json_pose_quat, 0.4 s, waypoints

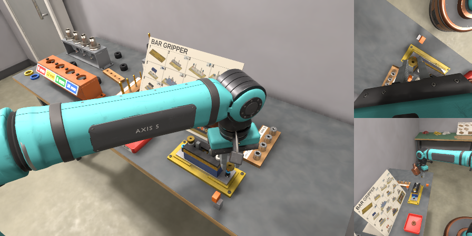R 466 -411 151, 0 0 -100, -46 89 0, 24. Camera 90 -457 666, 66 32 -68, 37 -93 -9
{"arm": {"position": [0.466, -0.411, 0.151], "rotation": [0.001, 0.239, -0.971, 0.001], "gripper": 0.024}}

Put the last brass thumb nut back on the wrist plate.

{"arm": {"position": [0.493, -0.390, 0.158], "rotation": [0.001, 0.636, -0.772, 0.001], "gripper": 0.000}}
